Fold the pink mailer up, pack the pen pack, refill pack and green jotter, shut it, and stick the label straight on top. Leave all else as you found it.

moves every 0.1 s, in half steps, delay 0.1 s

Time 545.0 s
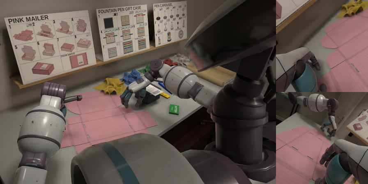C532 R509679503483598491411481459045t521525654i529590655m506590654e604625432 L427685455506599486541485410028t525475633i525408635m508446593e438658328

R500518502 L502518500
R500516500 L500516502
R502514500 L500514500
R500508500
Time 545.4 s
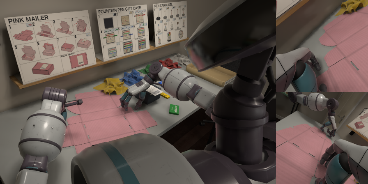C532 R509683503483598492411481459045t521525654i529590655m506590654e603626432 L427690455506599487542486410028t525475633i525408635m508446593e439660327

hold
hold
R495506485 L504504489
R492506470t500499500 L511504476e493510474
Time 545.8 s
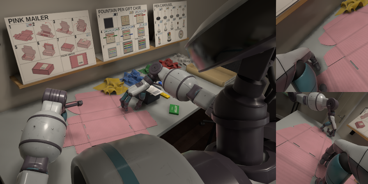C532 R509683503484598492411482459045t521525653i529590655m506590654e603627431 L427690455506599487542486410028t525475633i525408635m508446593e440660326

R490506467500498502500 L513502468500498500500
R489504473498496502500t503500500 L509502465500494500500
R488504479498494502500 L505502464498492500500
R489504483498492502500 L503502464498492500500
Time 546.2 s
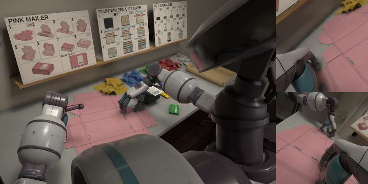C532 R507683497484598492411482457046t520524653i529590655m506590654e606629430 L429690449506599488544487411028t525475633i525408635m508446593e439663321

R489504483498492502500t502501500 L503504464498492500500
R490506481500492502500 L505502464498492500500
R490506481500492502500t502502500 L506502462498492500500
R489506483498490500500 L506502462498492500500
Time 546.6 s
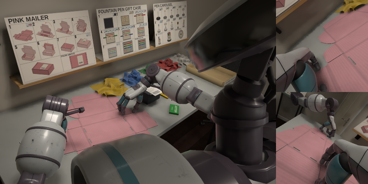C532 R505683494484598491414481452046t521524653i529590655m506590654e605630430 L430690441507599488549487414028t525475633i525408635m508446593e439666314

R487506483498490500500 L505504464498492500500
R487506483498492502500e494498501 L505504464498492500500
R489506483498492502500 L507502465498492500500
R492506482498492500500t502503500 L507502465498492500500
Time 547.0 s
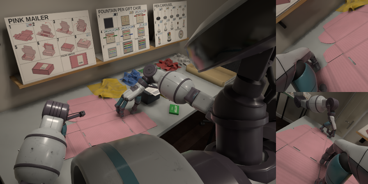C532 R503683490484598490418481446046t522524653i529590655m506590654e602629430 L432690432507599489555487417028t525475633i525408635m508446593e440669306

R490506481498492500500 L505502464498492500500
R488506481500492502500 L507502465500492500500
R488504481500492502500 L507502465500492500500i499500501
R488504481498492502500t500502500 L507502465498492500500
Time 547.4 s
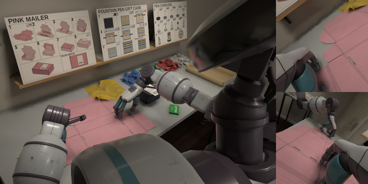C532 R501683487485598490421482441045t522526653i529590655m506590654e601630430 L434690424508599490560487421028t525475633i525408635m508446593e441671299

R488504481498490502500 L507502465498492500500
R488506481498490500500t500501500 L507504465498492500500e500504471
R488506481498492500500t500501500 L507504465498492500500
R486504481498492502500t500500499 L510504463498492500500
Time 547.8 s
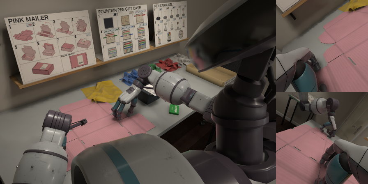C532 R499683483486598488425482436044t522526653i529590655m506590654e600630430 L435690417509599490564487424028t525475633i524408635m508446593e442673294

R488504481498492502500 L509504465498492500500i500501500
R488506481498492500500 L509504465498492498500
R488504479498492500500 L509504465498492500500
R488504479500492500500 L509504467498492500500
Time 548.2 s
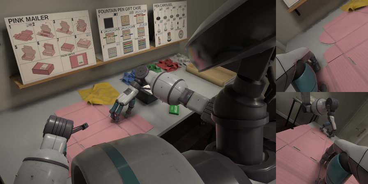C532 R496683479487598487429481432045t521525652i529590655m506590654e597630430 L437690408510599491569487429028t525475633i525408635m508446593e444675286

R493504486500494500500t500501501 L506502479
hold
R498504500498500502500 Li499499500
hold
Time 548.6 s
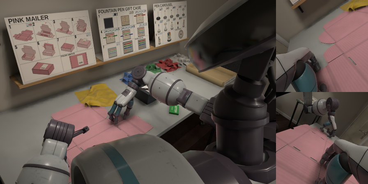C532 R495683477487598487432482429045t521525653i529590655m506590654e596630430 L438690404510599491571486431028t525475633i525409635m508446593e444675284

R498500500t500499500i500502500m500502501 L500498502
R498478502t500494500i500505500m500505501 L497474504
R498452508t500490500i500509500m500509500 L496446509
R499438516500510500500t500488500i500510500m500510500 L503432525502504500500i500500501
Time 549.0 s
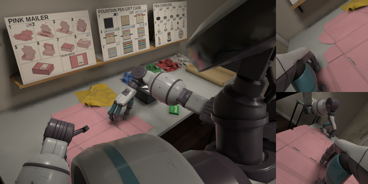C532 R495681477487598486431481430048t521524653i529592655m506592655e597630430 L438688405510599491571486431028t525475633i524408635m508446593e444675285

R497444522498520498500t500492500i500508500m500508500e519480508 L515436544504508503500i500501500
R496458530498534498500e529486506 L533458576505516505500i500501500
R494472538500546498500 L550482602509522508500i500500499
R494488540500554498500 L560496615511526508500
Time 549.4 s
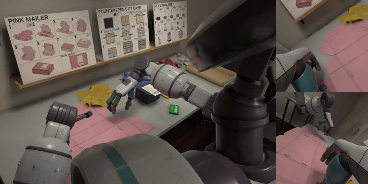C532 R494669482486598488422482441069t521513653i529603655m506603655e600626432 L441675415508599493567490426028t525475633i524408635m508446593e442672298

R493490542500558498500 L560496617512526509500e515486577
R491492541500560498500 L560496615512526509500e515484575
R491494543502562498500 L556496606513524507500e519486567
R491496543502562498500 L535498567509514504500
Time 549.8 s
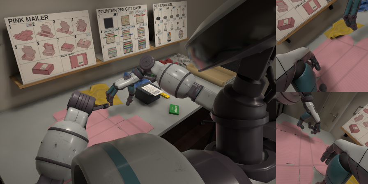C532 R492666491486599493404485478070t521513653i529603655m506603655e608627431 L454674440500600499551499414028t525475633i525408635m508446593e446669316

R491494543502562498500 L512500523
R490494541502562498500
R488492540502562498500
R489494543502560498500
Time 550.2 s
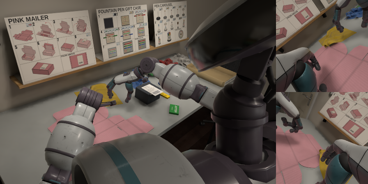C532 R490665502487599500405488530070t521513653i529603655m506603655e613627431 L458674449498600503546503411028t525475633i525408635m508446593e448668321

R489494545503560496500
R489496543503562496500e474498505
R489494543503562496500
R489492545503562495500
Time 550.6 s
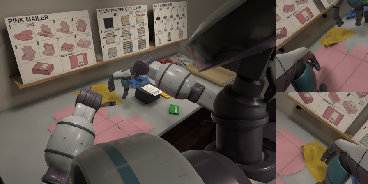C532 R488664511491599504424490565070t521513653i529603655m506603655e609627431 L458674449498600503546503411028t525475633i525408635m508446593e448668321

R487494542503558495500
R492496527503536496500
hold
R502500500502502498500 L502498500500502500500
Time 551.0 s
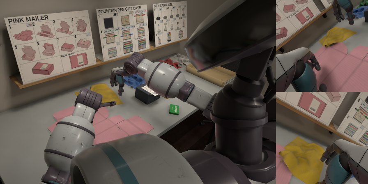C532 R486662519495600507454492589070t521513653i529603655m506603655e599627432 L458674449498600503546503411028t525475633i525408635m508446593e448668321

hold
hold
hold
hold
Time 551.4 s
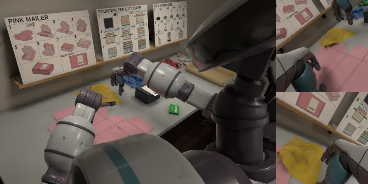C532 R487662519496600507455491589070t521513653i529603655m506603655e599627432 L458673449498600503545503411028t525475633i525408635m508446593e447668321

R500502500
R500502500
hold
hold
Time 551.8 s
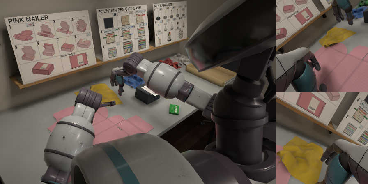C532 R487663519496600508455491589070t521513653i529603655m506603655e599627432 L458674449498600503545503411028t525475633i525408635m508446593e447668321

hold
B500498502
B500494505
B499489508
B499484511
B499480514
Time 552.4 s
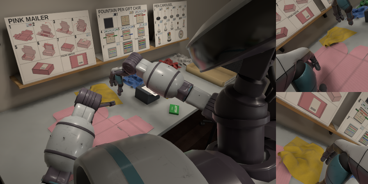C532 R485663519496600508453491588070t521513653i529603655m506603655e599627433 L458674448499600503546503412028t525475633i525408635m508446593e449668321

B499476517
B498473519
B498470521
B498468523
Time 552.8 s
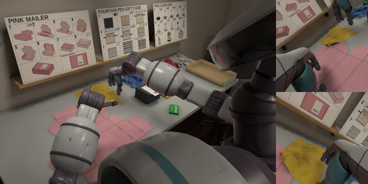C532 R483663520495600507449491586070t521513653i529603655m506603655e601627439 L460674448498600503551503414028t525475633i525408635m508446593e457668319

B499465525
B499464526
L500502502 B499463527
B498462527
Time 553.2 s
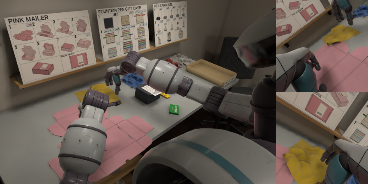C532 R480663520495600507443491582070t521513653i529603655m506603655e603627449 L462673446498600503557503418028t525475633i525408635m508446593e468668318

B498462527
B498464526
B498465525
B499466524
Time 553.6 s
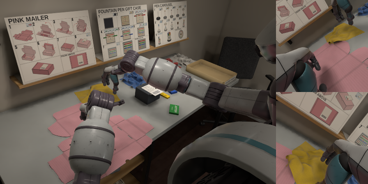C532 R476663520494600506436491577070t521513653i529603655m506603655e605627459 L464674445498600503564503423028t525475633i525408635m508446593e481668318

B499469522
B499472520
B499475518
B499478516
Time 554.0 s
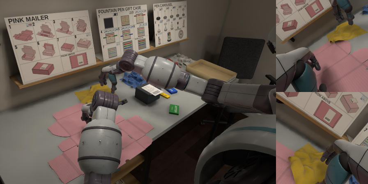C532 R473663520494600506431491572070t521513653i529603655m506603655e605627468 L466674445498600502569503427028t525475633i525408635m508446593e492668319

B499483513
B499487509
B499491506
hold
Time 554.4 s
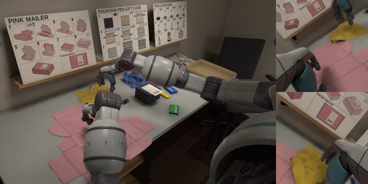C532 R471663520494600506428491569070t521513653i529603655m506603655e605627473 L467674444498600502571503430028t525475633i525408635m508446593e498668320

hold
hold
hold
hold
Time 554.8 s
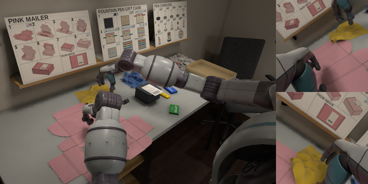C532 R471663520494600506428491569070t521513653i529603655m506603655e605627474 L467674444498600502572503431028t525475633i525408635m508446593e498668320

hold
R486522509496502497500 L500520500
R470542518495502495500 L500540500500502500500
R463554521493502492500 L498550500
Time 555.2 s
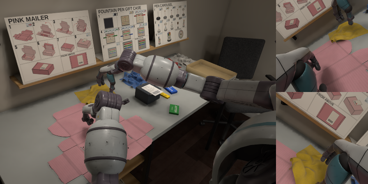C532 R469666521495600504429494570070t521513653i529603655m506603655e601627472 L467676444498600502572503430028t525475633i525408635m508446593e500669318

R465550521495502493500 L496546501
R472548515497502495500 L500544500500502500500
R484544509498502498500 L502538500
R493542505 L500528500
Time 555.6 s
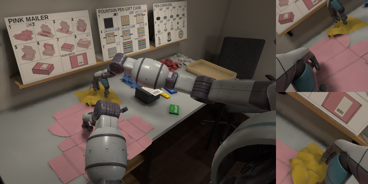C532 R462677524500600500429500571070t521513653i529603655m506603655e590626468 L467687444498600502571503429028t525475633i525408635m508446593e502671316

R498538502 L500522500502500500500
R500532500 L500520500
R500522500 L500518500
hold
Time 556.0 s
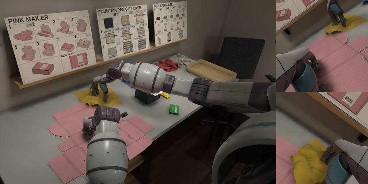C532 R462684525500600500429500571070t521513653i529603655m506603655e589628466 L467690444498600503571503429028t525475632i525408635m508446593e503672315

R498506502 L498514500t499501502
L498514500i500501501
hold
hold
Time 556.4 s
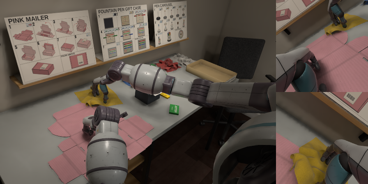C532 R462685525500600500430500571070t521513653i529603655m506603655e589628466 L467690444498600503571503429028t524475632i525408635m508446593e503672315

Lt499502502
hold
hold
R498500502 Lt499502503i500500501
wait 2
Li500499500
hold
Rt500503500m500499500
Rt500507500i500496500m500496500
R498502502m500495500
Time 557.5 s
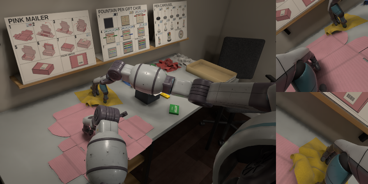C532 R462685525500600500430500571066t522516653i529603655m506602655e589628466 L467690444498600502571503429028t524475633i525408635m508446593e503672315

Rt500505500i500496500m500495500 Lt499503502
Rt500504500i500495500m500495500
Ri500495500m500495500
Rt500503500i500495500m500495500
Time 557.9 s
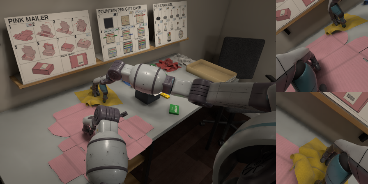C532 R462685525500600500430500571056t522521653i529597655m506596655e589628466 L467690444498600502571503429028t524475633i525408635m508446593e503672315

Rt500503500i500494500m500495500
Rt500504500i500494500m500494500
Rt500504500i500494500m500494500
Rt500504500i500494500m500494500
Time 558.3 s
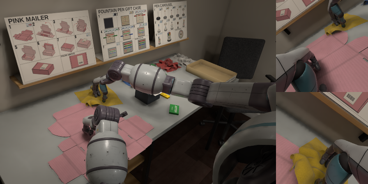C532 R462685525500600500430500571043t522525653i529589655m506588655e589628466 L467690444498600502571503429028t524475633i525408635m508446593e503672315

Rt500504500i501494500m500494500 Lt499503503i500499500
Rt500504500i501494500m500494500
Rt500505500i500494500m500494500
Rt499505500i500494500m500494500 Lt499504503
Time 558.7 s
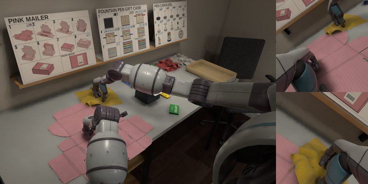C532 R462685525500600500430500571033t522529653i530582655m506582655e589628466 L467690444498600502571503429029t524475633i525407635m508446593e503671315

Rt499505500i500494500m500494500 Li500501500
Rt500505500i500493500m500494500
Rt500505500i500493500m500494500
Rt500506500i500493500m500494500
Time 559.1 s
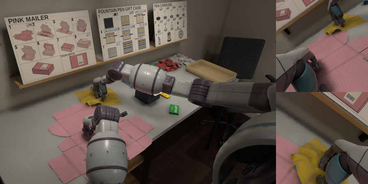C532 R462685525500600500430500571017t521536654i530573655m506573655e589628466 L467690444498600502571503429028t524476633i525408635m508446593e503671315

Rt500506500i500493500m500494500
Rt500506499i500493499m500494499 Lt499504502
Rt500507499i500492499m500493499
Rt500506500i500493499m500494500
